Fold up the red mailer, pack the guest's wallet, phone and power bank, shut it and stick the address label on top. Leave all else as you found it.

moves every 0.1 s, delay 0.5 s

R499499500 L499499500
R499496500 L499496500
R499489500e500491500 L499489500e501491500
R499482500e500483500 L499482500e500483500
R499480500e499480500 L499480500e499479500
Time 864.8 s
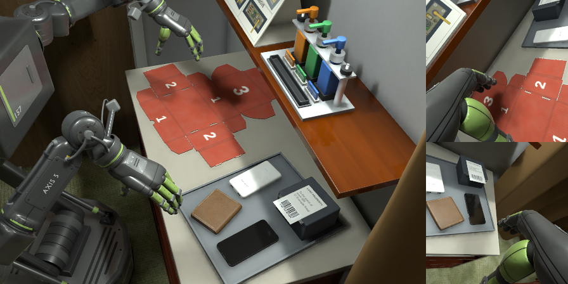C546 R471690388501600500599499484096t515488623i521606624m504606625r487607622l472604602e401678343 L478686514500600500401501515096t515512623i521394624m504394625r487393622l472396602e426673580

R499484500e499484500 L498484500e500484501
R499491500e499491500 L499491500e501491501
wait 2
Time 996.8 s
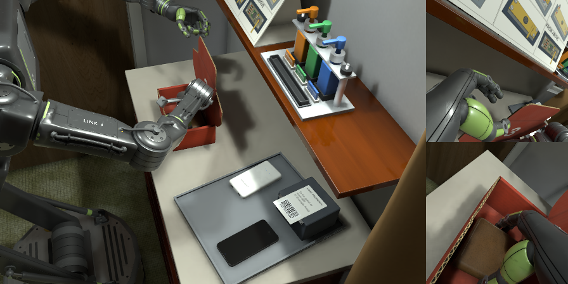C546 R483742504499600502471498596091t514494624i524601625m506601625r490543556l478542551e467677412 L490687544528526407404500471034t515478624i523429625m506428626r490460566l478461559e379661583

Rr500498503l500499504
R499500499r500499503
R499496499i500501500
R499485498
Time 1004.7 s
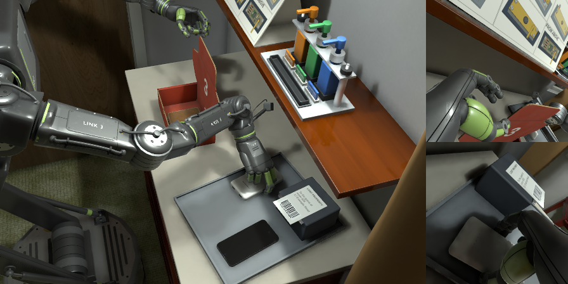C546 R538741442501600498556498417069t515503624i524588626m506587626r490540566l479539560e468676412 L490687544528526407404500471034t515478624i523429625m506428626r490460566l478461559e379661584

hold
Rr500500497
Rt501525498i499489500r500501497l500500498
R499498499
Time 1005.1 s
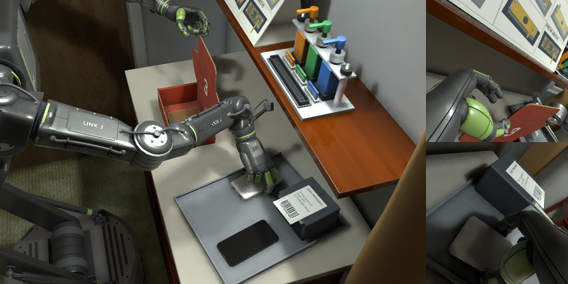C546 R538741442501600498556498417067t515506624i524588626m506588625r490540564l479539557e468676412 L490687544528526407404500471034t515478624i523429625m506428626r490460566l478461559e379661584

Rr500501497l500500498
hold
hold
R499493499r500501499l500501499
R497486499500499500500
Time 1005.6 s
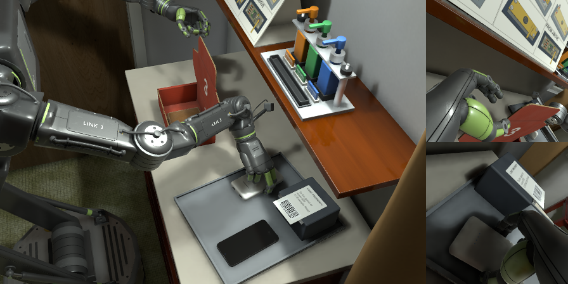C546 R538741442501600498556498417067t515506624i523587625m506587625r490540560l479540554e468676412 L490687544528526407404500471034t515478624i523429625m506428626r490460566l478461559e379661584

R490474501500496499500
R480466503500491500500t500525498r499501499l500501499e505491471
R468466506500486500500e503493466
R459474508501482500500e499497466
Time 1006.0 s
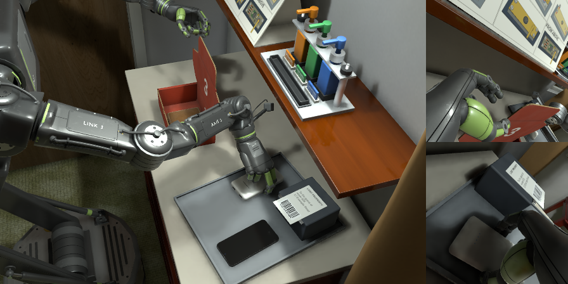C546 R538741442501600498556498417067t515506624i523588626m506587625r490541557l479540552e468676412 L490687544528526407404500471034t515478624i523429625m506428626r490460566l478461559e379661584

R454480510501480500500e497499470
R454481510500479501500e497498475
R454482510500479501500e497498480
R455481511500479501500e498496485
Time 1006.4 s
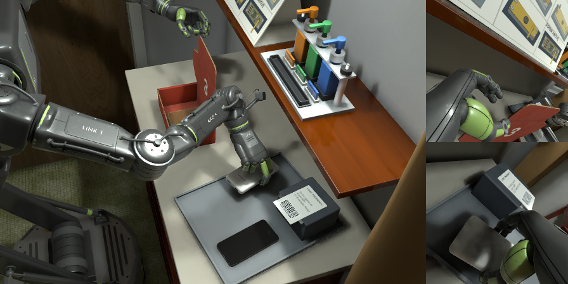C546 R534733443501600498562498421067t516506625i523588626m506587625r490542556l478541551e469674404 L490687544528526407404500471034t515478624i523429625m506428626r490460566l478461559e379661584

R457482516500479501500e499497492
R461485523500479501500e501499501
R469490532500480500500e504499513
R477494540501481500500e506498524
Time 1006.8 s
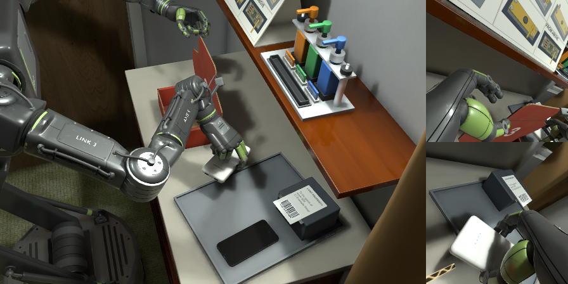C546 R513723447502600499584497446067t515506625i523588626m506587625r490542556l478542551e468674389 L490687544528526407404500471034t515478624i523429625m506428626r490460566l478461559e379661584

R482497545501482501500e505500530
R485499546500484501500e504501534
R486499546500485500500e503501535
R486499546501486500500e501500535
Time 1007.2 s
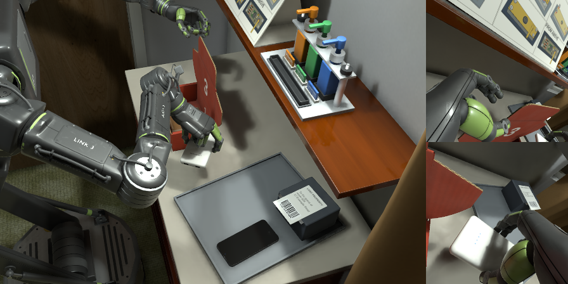C546 R495717455502600499597498474067t515506625i523588626m506587625r490542556l478542551e467673385 L490686544528526407404500471034t515478624i523429625m506428626r490460566l478461559e379661583

R485499545501486500500e499500534
R486500544501486499500e498499534
R488508540500487499500e496502530
R491517533500489500500e493506525
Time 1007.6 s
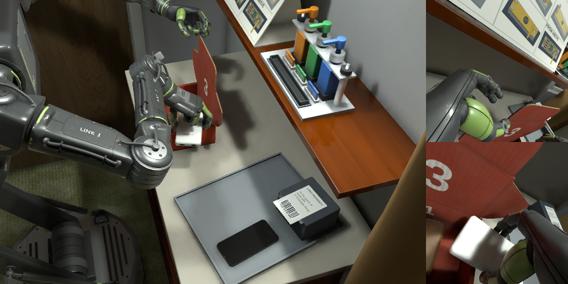C546 R488718476502600499600498500067t515506625i523588626m506587625r490542556l478542551e469673397 L490687544528526407404500471034t515478624i523429625m506428626r490460566l478461559e379661583

R496530519501494500500e491513514
R501538505e491516504
R502530498e494512500
R500514497
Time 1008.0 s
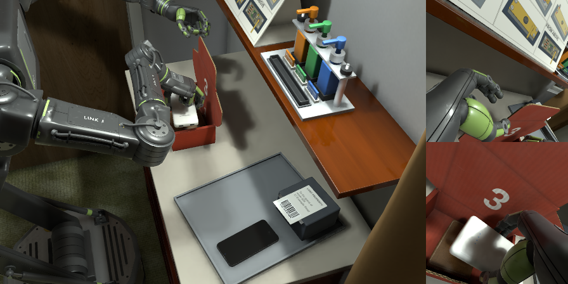C546 R482719496502600500598498521067t515506625i523588626m506587625r490542556l478542551e469673413 L490687544528526407404500471034t515478624i523429625m506428626r490460566l478461559e379661584

R499506498
R499505499
R499502499
R499498498500500500500
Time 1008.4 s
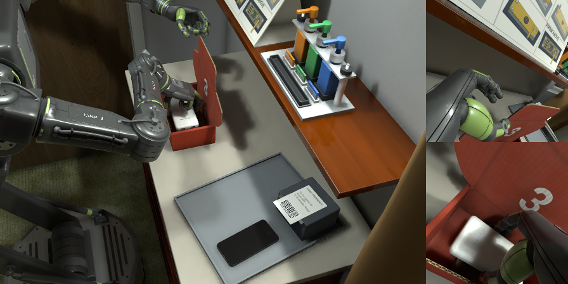C546 R481732503502600500596498529067t515506625i523588626m506587625r490542556l478542551e465678420 L490687544528526407404500471034t515478624i523429625m506428626r490460566l478461559e379661583

hold
hold
R500497499
hold
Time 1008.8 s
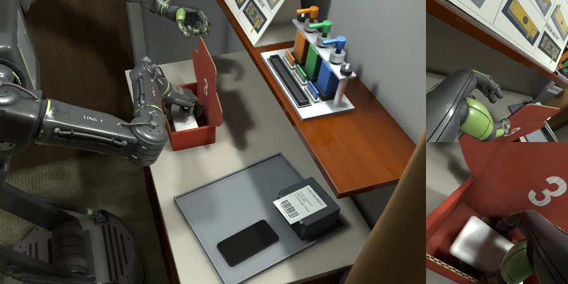C546 R481738503502600501596498529067t515506625i523588626m506587625r490542556l478542551e464681419 L490686544528526407404500471034t515478624i523429625m506428626r490460566l478461559e379661584

R499499499t501512500i500494500m500493499
R499499499t501500500i500499500m500499500
Rt500498500i500502500m500502500
Rt500496500i500505500m500504500
Rt500494500i500507500m500507500r500499502l500499501
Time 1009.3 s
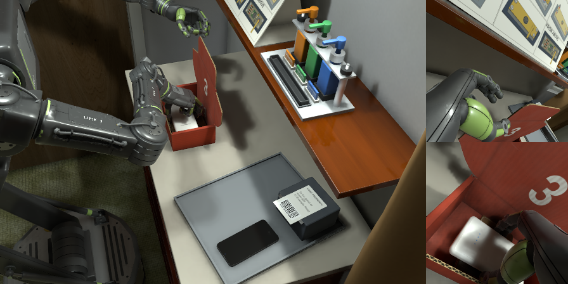C546 R481738503502600500596498529067t515506625i523588626m506587625r490542556l478542551e464681419 L490687544528526407404500471034t515478624i523429625m506428626r490460566l478461559e379661583

Rm500506500r501497503l501497503
Ri500502500r500498506l500499504
Rm500501500r500499504l501499503
Rt500497499r500500503l501500506
Rr500500502
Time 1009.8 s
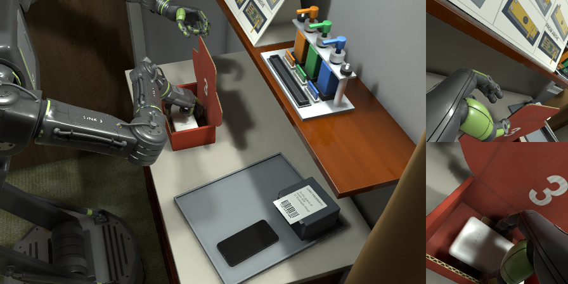C546 R481738503502600501596498529072t515503625i524590626m506590625r490542556l478542551e464681419 L490687544528526407404500471034t515478624i523429625m506428626r490460566l478461559e379661583

R499494499r500500502
R499484498t500496499r500500502
R498469497t500490499i500504500m500504500r500500502
R496457496t500490499r500500502e509482501
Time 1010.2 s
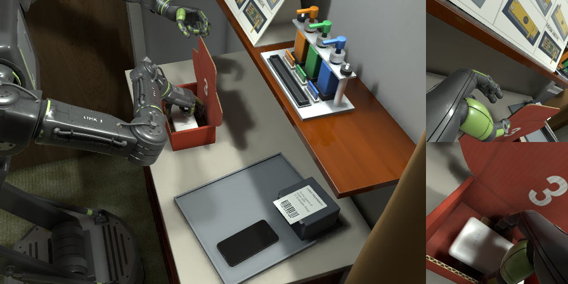C546 R481738503502600501596498529080t515500625i524595626m506595625r490540561l478540554e464681419 L490687544528526407404500471034t515478624i523429625m506428626r490460566l478461559e379661583

R497459486500503500500r500500502e510482493
R499472468500508500500t500497500i500501500e508490479
R502485454500511500500t500502501e506497468
R503493449500512500500t500504501e503500464
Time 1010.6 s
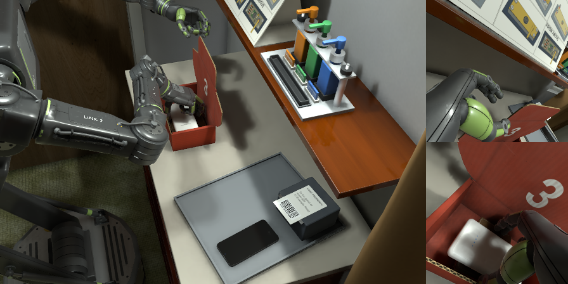C546 R481735503502600501596498529080t515500624i524595626m506595625r490540563l479539559e465680419 L490687544528526407404500471034t515478624i523429625m506428626r490460566l478461559e379661583

R503496448500512501500e500501462
R503496448499512501500e498500462
R505498448499513500500e497499462
R507499448500514500500e495498461
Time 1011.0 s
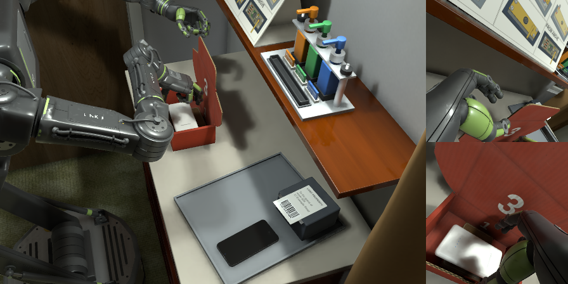C546 R480720497502600501597497524094t515490624i524599626m506599625r490540566l479539559e468674414 L490687544528525407404500471034t515478624i523429625m506428626r490460566l478461559e379661583

R512502450500515500500
R518505452499516500500
R523508454499517500500
R525509456500517500500e491495473
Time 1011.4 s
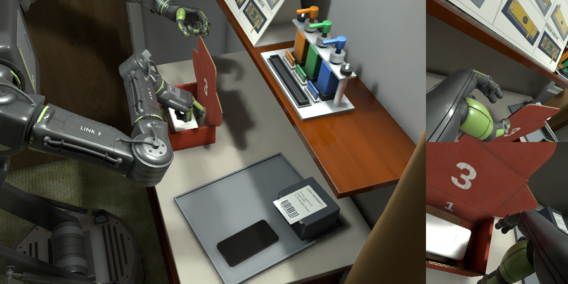C546 R482717474502600500600498506090t515494625i524599626m506599625r490540566l479540559e469674397 L490687544528526407404500471034t515478624i523429625m506428626r490460566l478461559e379661583

R526509457500517500500
R527509457500517500500
R526510456500517500500
R526509456499517500500
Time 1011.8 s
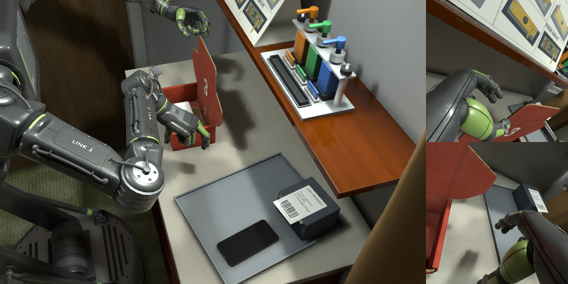C546 R486718455502600500599498487090t515494625i524599626m506599625r490540566l479540559e466673381 L490686544528526407404500471034t515478624i523429625m506428626r490460566l478461559e379662583

R526509457499517500500e495495487
R525509457500517500500e496495490
R526508458500517499500e496497492
R527508458500518499500e498498496
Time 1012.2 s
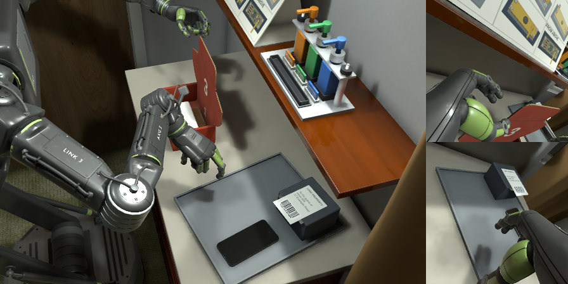C546 R499723434502600499591498458090t515494625i524599626m506599625r490540566l479540559e462672369 L490687544528526407404500471034t515478624i523429625m506428626r490460566l478461559e379661583

R530507459500517500500
R533505461499517500500
R526503472499513500500
R512500488500506499500
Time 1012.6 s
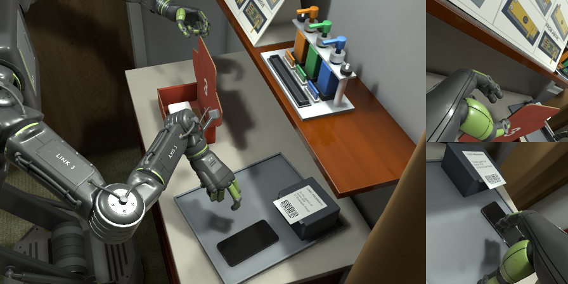C546 R511727415501600499577498436090t515494625i524599626m506599625r490540566l479540559e459670363 L490687544528526407404500471034t515478624i523429625m506428626r490460566l478461559e379662583

hold
R498498500
hold
hold
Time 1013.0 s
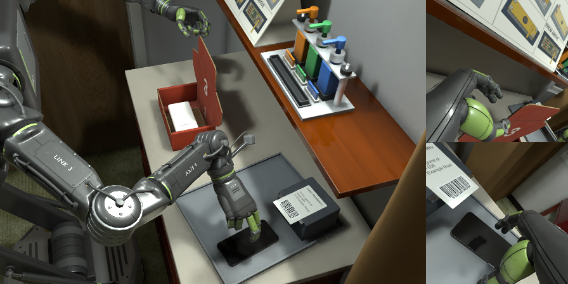C546 R524730397500600498558498418090t515494625i524599626m506599625r490540566l479540559e459670362 L490686544528526408404500471034t515478624i523429625m506428626r490460566l478461559e379661583

hold
R500500501
hold
hold
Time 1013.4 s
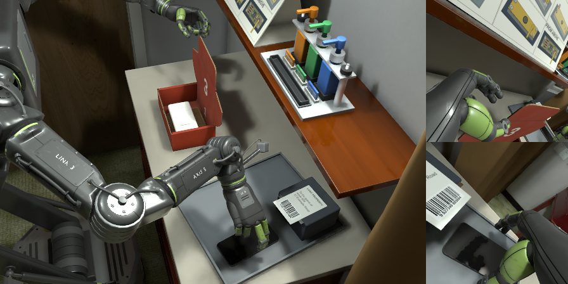C546 R528731394501600499553498415090t515494625i524599626m506599625r490540566l479540559e459670363 L490686544528526407404500471034t515478624i523429625m506428626r490460566l478461559e379661583

hold
R500510496
R502521493
R501521495
R500514499
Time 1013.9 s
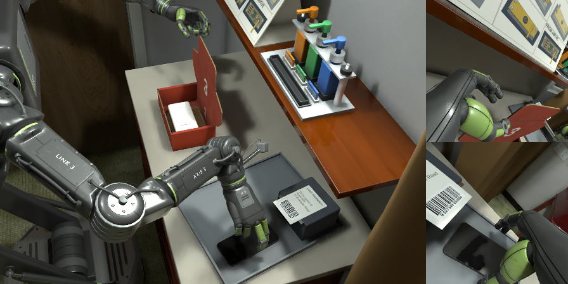C546 R528731394501600498553498415090t515494625i524599626m506599625r490540566l479540559e459670364 L490687544528526407404500471034t515478624i523429625m506428626r490460566l478461559e379661583

R499511500
R498510499
R499506499
hold
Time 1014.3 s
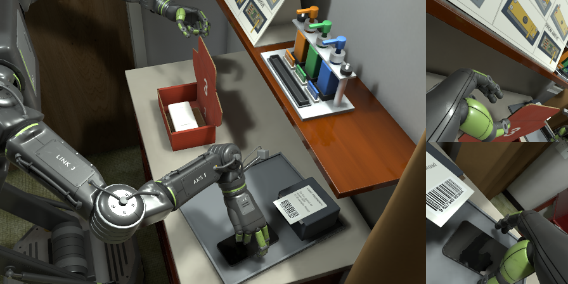C546 R528737393501600498553498415090t515494625i524599626m506599625r490540566l479540559e459672364 L490686544528526407404500471034t515478624i523429625m506428626r490460566l478461559e379661583

Rm500501500
hold
Rt500505500i500495500m500494500
R498501500t500512500i500489500m500488500
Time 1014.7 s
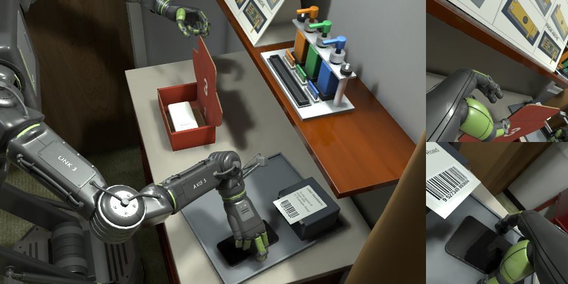C546 R529741393501600498553498415090t515494625i524599626m506599625r490540566l479540559e459674366 L490686544528526407404500471034t515478624i523429625m506428626r490460566l478461559e379661583

Ri500489500
Rt501513500i500490499m500488500
Rt501513500i500502499m500490500
Rt500505500i500504500m500495500
Rt500507501i500497500m500498500
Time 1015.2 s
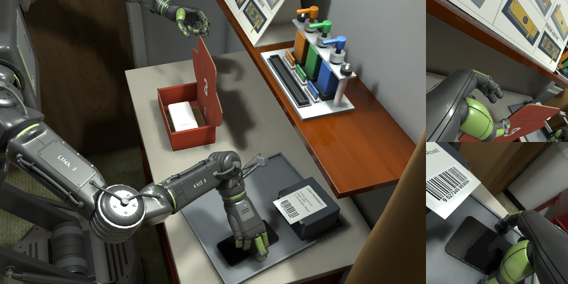C546 R529742393501600498553498415088t514494624i524596626m506598625r490540566l479540559e459674366 L490687544528526407404500471034t515478624i523429625m506428626r490460566l478461559e379662583

Rt500514501i500491501m500495500r500500498l500500498
Rt501521500i499488500m500492499r500500497
Ri499492500l501500497
Rm500491499r500500497
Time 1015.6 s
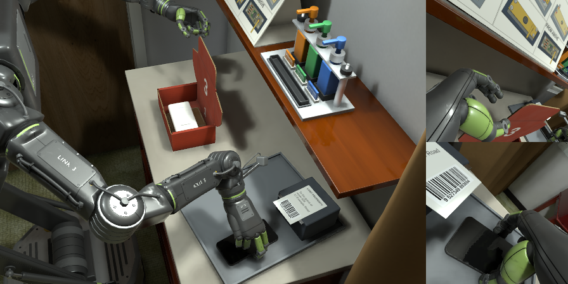C546 R529741393501600499553498415070t515502624i524587625m506587625r490540566l479540559e459674366 L490686544528526407404500471034t515478624i523429625m506428626r490460566l478461559e379662583

Rr500500497l501500498
Ri500492500l500500498
Rr500500497l500500498
hold
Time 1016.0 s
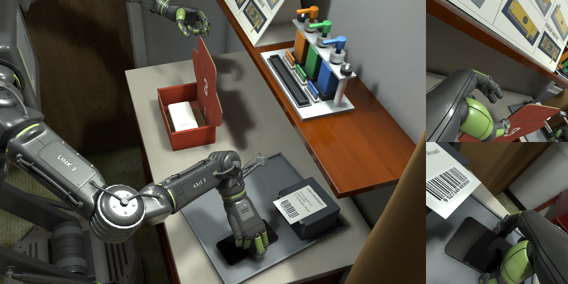C546 R529741393501600499553498415069t515503624i524586626m506586625r490540564l479540558e459674366 L490686544528526407404500471034t515478624i523429625m506428626r490460566l478461559e379662583

Rr500501497l500500498
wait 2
R499496499r499501499l500501498
R498489500499499500500
R497476510499496500500e503489497
R493468522500492500500r500501499l500501499e505487498
R486472535500487500500e504492501
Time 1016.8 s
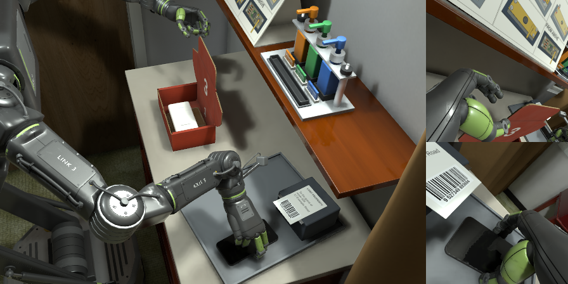C546 R529741393501600499553498415068t515503624i524586626m506586625r490540558l479540553e459674366 L490686544528526407404500471034t515478624i523429625m506428626r490460566l478461559e379662583

R480482544500484500500e504498505
R477487546500483500500r500502499e504502508
R475488545500482500500e504502508
R474488544501482500500e505501510
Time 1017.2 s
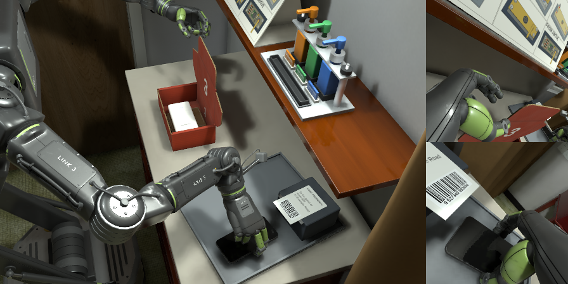C546 R528737395501600498556498417068t515503624i524586626m506586625r490541557l478541551e459672365 L490687544528526407404500471034t515478624i523429625m506428626r490460566l478461559e379661583

R474488544501482500500e506501512
R473489544500482500500e507502515
R473489544500482500500e508502518
R474488544500483501500e509501520
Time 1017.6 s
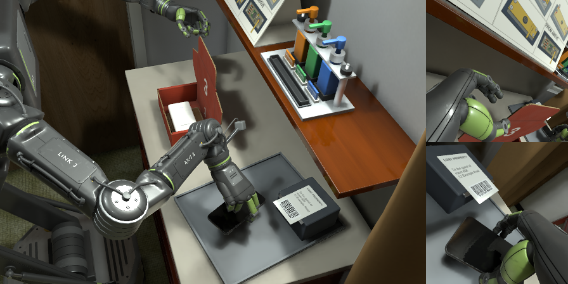C546 R520728412502600498573498431068t515503624i524586626m506586625r490542556l478541551e461670366 L490687544528526407404500471034t515478624i523429625m506428626r490460566l478461559e379662583

R474488543501483501500e509501522
R473489543501482500500e508502524
R474489544500482500500e508502527
R477491546500484500500e509500532
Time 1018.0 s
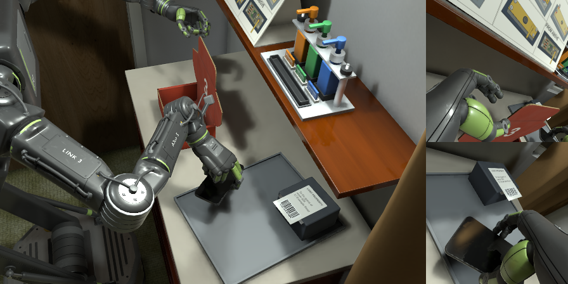C546 R509724432502600499589497454068t515503624i524586626m506586625r490543556l478541551e463671371 L490686544528526407404500471034t515478624i523429625m506428626r490460566l478461559e379661583

R479495547501485500500
R482498548501486500500
R484500548500487500500
R485501549500487500500e502501540
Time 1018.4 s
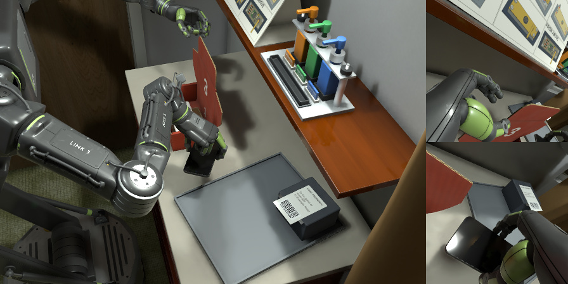C546 R498719451502600499598498479068t515503624i524586626m506586625r490543556l478541551e466672380 L490687544528526407404500471034t515478624i523429625m506428626r490460566l478461559e379662583

R485502549501487500500e500499539
R486503548501488500500e497500539
R487507545501489500500e494503536
R493523530501492500500e492510524
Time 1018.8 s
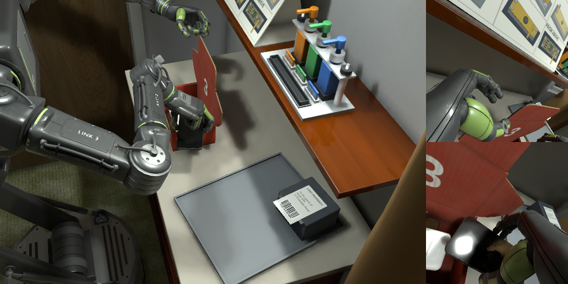C546 R489717472502600500600498502068t515503624i524586626m506586625r490543556l478541551e469673395 L490687544528526407404500471034t515478624i523429625m506428626r490460566l478461559e379661583

R499537514501496500500e491515511
R501531503
R500516498
R500508498
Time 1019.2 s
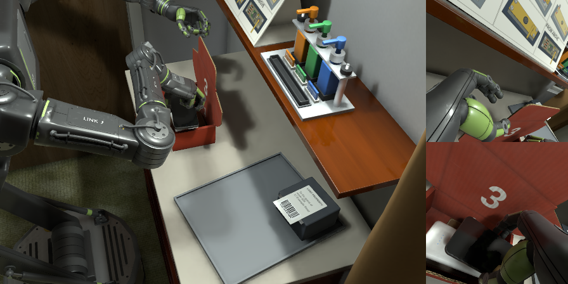C546 R482719494502600500598498521068t515503624i524586626m506586625r490543556l478541551e469673413 L490686544528526407404500471034t515478624i523429625m506428626r490460566l478461559e379661583

R500506498
R499503499
hold
hold
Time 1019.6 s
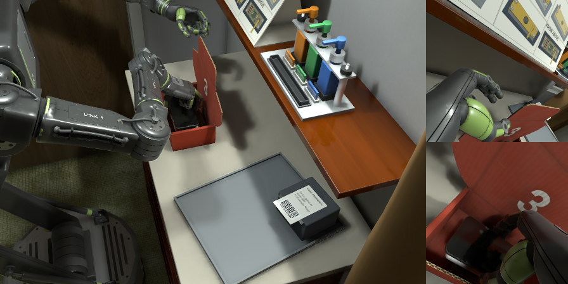C546 R481730504502600500596498529068t515503624i524586626m506586625r490543556l478541551e466678420 L490687544528526407404500471034t515478624i523429625m506428626r490460566l478461559e379661584

hold
R499500498t500510500i500496500m500495499
Rt499500500i500499500m500499500
Rt500498500i500502500m500502500
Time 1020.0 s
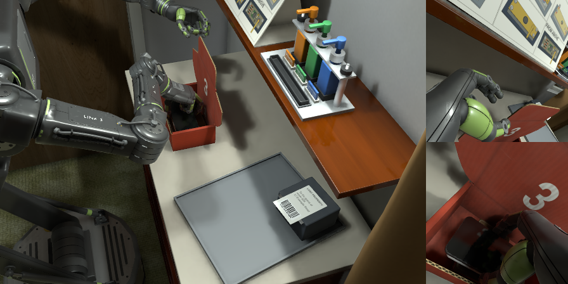C546 R481735503502600501596498529068t515503624i524586626m506586625r490543556l478541551e465680419 L490687544528526407404500471034t515478624i523429625m506428626r490460566l478461559e379661583

R500500499t500496500i500504500m500504500
Rt500495500i500508500m500509500r500499502l500499501
Rt500495500r500496504l501498505
Rm500504500r500499505l500499504
Rt501497500r500499503l501498504
Rr500501505l501499504
R498499499l501499504
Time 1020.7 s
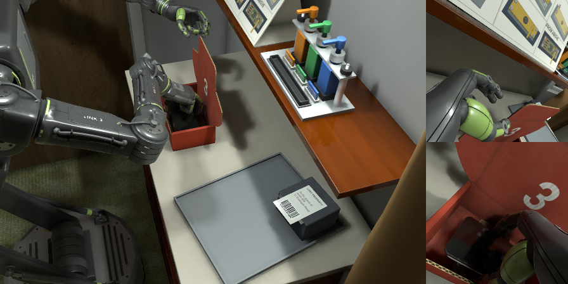C546 R481735503502600501596498529075t515500624i524589626m506589625r490543556l478541551e465680419 L490687544528526407404500471034t515478624i523429625m506428626r490460566l478461559e379661583

R499494499l500501503
R499483499r500500502l500500501
R499469497500500499500t500509500i499489500m500489500r500499502l500500501 L499499497t500496500i500504500m500505499
R498455495501500498500t500510500e510480498 L499499493
